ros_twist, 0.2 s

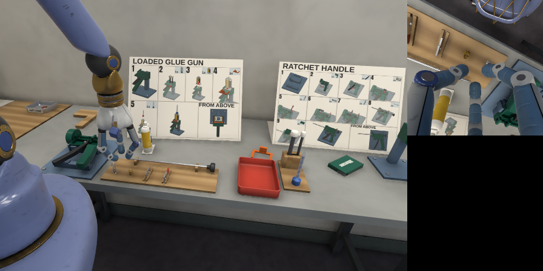R 321 -116 72, 1 0 -100, 24 97 1, 22, tips 0 -19 147, 17 10 146, -16 10 147. Base. Camera -222 -314 443, 86 -5 -50, -4 -100 2

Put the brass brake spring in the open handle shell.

twist: {linear: {x: -0.027, y: -0.084, z: -0.062}, angular: {x: 0.03, y: 0.05, z: 0.18}}
gripper: {position: 0.022}
thumb: {thumb_x: 0.000, thumb_y: 0.000, thumb_z: 0.000}
index: {index_x: 0.000, index_y: 0.000, index_z: 0.000}
middle: {middle_x: 0.000, middle_y: 0.000, middle_z: 0.000}
cmd_vel: {linear: {x: 0.000, y: 0.000}, angular: {z: 0.00}}
